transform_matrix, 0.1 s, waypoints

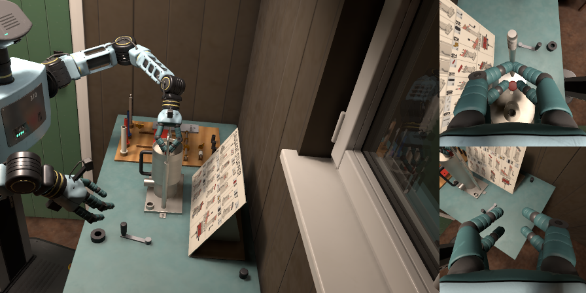R 533 -289 1148, 46 54 -71, 76 -64 0, 28, tips 19 -22 131, 19 22 131, -19 22 131, -19 -23 131. L 550 138 1042, 19 -59 -79, -95 -30 0, 0, tips 18 3 130, 19 -6 129, -19 -13 130, -19 13 130. Base. Camera 918 -951 1870, -14 81 -57, 96 26 13
right matrix: 0.456 0.764 0.456 0.533 0.544 -0.645 0.537 -0.289 0.704 0.004 -0.710 1.148; gripper: 0.028; thumb: 0.019 -0.022 0.131; index: 0.019 0.022 0.131; middle: -0.019 0.022 0.131; ring: -0.019 -0.023 0.131
left matrix: 0.235 -0.954 0.186 0.550 -0.753 -0.300 -0.586 0.138 0.615 -0.003 -0.789 1.042; gripper: 0.000; thumb: 0.018 0.003 0.130; index: 0.019 -0.006 0.129; middle: -0.019 -0.013 0.130; ring: -0.019 0.013 0.130
base: 0.000 0.000 0.000

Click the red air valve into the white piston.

right matrix: 0.456 0.764 0.456 0.534 0.544 -0.645 0.537 -0.290 0.705 0.003 -0.709 1.147; gripper: 0.029; index: 0.019 0.023 0.131; middle: -0.019 0.023 0.131
left matrix: 0.219 -0.954 0.204 0.548 -0.725 -0.299 -0.620 0.154 0.653 -0.012 -0.757 1.043; gripper: 0.001; thumb: 0.018 -0.025 0.108; index: 0.019 0.033 0.094; middle: -0.019 0.028 0.097; ring: -0.019 -0.028 0.097
